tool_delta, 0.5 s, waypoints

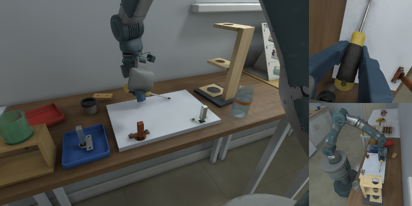R -50 321 548, 12 99 5, 38 0 -92, 27. Base. Camera 378, 0 53 85, 100 -1 0

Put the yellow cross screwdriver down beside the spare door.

R493503525500486500494 B500500500
